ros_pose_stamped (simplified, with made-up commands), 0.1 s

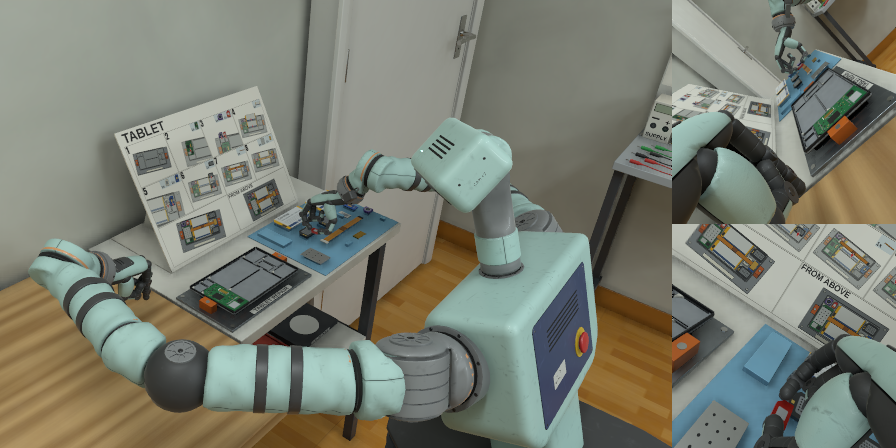R 600 -166 36, -1 30 -95, 100 0 -1, 9, tips 14 24 91, 15 53 92, 5 38 52. L 659 256 70, 3 -32 -95, -8 94 -32, 0, tips 18 -37 67, 15 -39 104, 5 -37 62. Base. Camera -104 866 814, 46 -73 -52, -81 -58 10
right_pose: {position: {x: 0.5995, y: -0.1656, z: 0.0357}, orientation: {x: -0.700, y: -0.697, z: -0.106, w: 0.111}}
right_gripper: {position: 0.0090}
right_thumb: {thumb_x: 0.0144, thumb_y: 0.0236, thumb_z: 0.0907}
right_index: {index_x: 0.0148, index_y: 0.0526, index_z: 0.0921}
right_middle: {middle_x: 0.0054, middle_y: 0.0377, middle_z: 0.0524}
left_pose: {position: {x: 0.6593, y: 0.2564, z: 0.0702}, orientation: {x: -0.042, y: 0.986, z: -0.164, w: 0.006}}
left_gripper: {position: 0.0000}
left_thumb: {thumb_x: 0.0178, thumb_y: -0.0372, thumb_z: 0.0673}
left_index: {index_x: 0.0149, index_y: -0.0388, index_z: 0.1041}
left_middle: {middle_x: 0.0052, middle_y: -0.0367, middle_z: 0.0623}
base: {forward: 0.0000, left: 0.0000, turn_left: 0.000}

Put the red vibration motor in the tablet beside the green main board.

right_pose: {position: {x: 0.6114, y: -0.1152, z: 0.0365}, orientation: {x: -0.700, y: -0.697, z: -0.108, w: 0.111}}
right_gripper: {position: 0.0000}
right_thumb: {thumb_x: 0.0143, thumb_y: 0.0272, thumb_z: 0.0887}
right_index: {index_x: 0.0158, index_y: 0.0466, index_z: 0.0895}
right_middle: {middle_x: 0.0054, middle_y: 0.0377, middle_z: 0.0523}
left_pose: {position: {x: 0.6594, y: 0.2563, z: 0.0701}, orientation: {x: -0.042, y: 0.986, z: -0.163, w: 0.006}}
left_thumb: {thumb_x: 0.0178, thumb_y: -0.0373, thumb_z: 0.0674}
left_index: {index_x: 0.0149, index_y: -0.0397, index_z: 0.1044}
left_middle: {middle_x: 0.0051, middle_y: -0.0361, middle_z: 0.0625}
base: {forward: 0.0000, left: 0.0001, turn_left: 0.000}
